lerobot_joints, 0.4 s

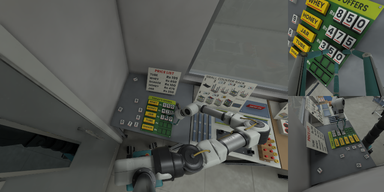R joints 80 81 -119 111 -90 39 -46, 355 -284 34, 11 34 -93, -33 -88 -35, 52, tips 0 -34 200, 27 17 199, -26 17 199. Torso joints 448. Base. Camera 41 -19 1154, 45 -5 -89, -12 -99 -1
{"j1.pos": 79.9, "j2.pos": 81.3, "j3.pos": -119.4, "j4.pos": 111.3, "j5.pos": -89.5, "j6.pos": 38.8, "j7.pos": -46.5, "grip.pos": 30, "thumb_x.pos": 0.0, "thumb_y.pos": -34.1, "thumb_z.pos": 199.6, "index_x.pos": 26.6, "index_y.pos": 17.4, "index_z.pos": 198.8, "middle_x.pos": -26.0, "middle_y.pos": 17.1, "middle_z.pos": 199.0, "t1.pos": 448.3, "forward.pos": 0.0, "left.pos": 0.0, "turn_left.pos": 0.0}

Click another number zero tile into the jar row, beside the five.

{"j1.pos": 86.8, "j2.pos": 78.0, "j3.pos": -121.5, "j4.pos": 117.0, "j5.pos": -100.8, "j6.pos": 48.5, "j7.pos": -29.9, "grip.pos": 32, "thumb_x.pos": 0.0, "thumb_y.pos": -34.3, "thumb_z.pos": 199.6, "index_x.pos": 29.6, "index_y.pos": 17.4, "index_z.pos": 199.8, "middle_x.pos": -29.9, "middle_y.pos": 17.8, "middle_z.pos": 199.9, "t1.pos": 448.8, "forward.pos": 0.0, "left.pos": 0.1, "turn_left.pos": 0.0}
